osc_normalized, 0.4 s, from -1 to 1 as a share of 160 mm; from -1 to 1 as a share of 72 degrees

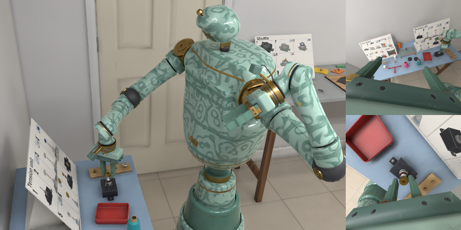R 490 -77 91, -1 0 -100, 65 -76 0, 28. L 321 393 540, 77 -26 -58, -53 -77 -36, 110. Base. Camera 923 1074 1075, -46 -73 -50, -86 50 5

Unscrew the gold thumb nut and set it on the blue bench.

[-0.004, 0.001, 0.004, 0.001, 0.001, -0.621, 0.50, 0.000, 0.000, 0.000, 0.000, 0.000, 0.000, -1.00, 0.000, 0.000, 0.000]
